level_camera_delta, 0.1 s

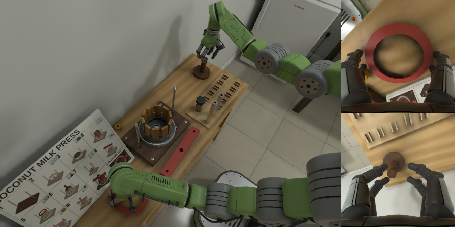R 231 768 850, 0 100 0, -83 0 -55, 42, tips 18 -29 147, 18 29 146, -18 29 146, -18 -29 147. L -112 912 180, 1 100 0, -96 1 -27, 126, tips 19 82 142, 18 -83 142, -18 -83 141, -18 84 141. Base. Camera 928, 4 84 54, 100 -5 0

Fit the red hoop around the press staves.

R513511519500500500501t500500500i500500500m500500500r500500500 L500506500500500500500t500490505i500512505m500513505r500488506 B500500500
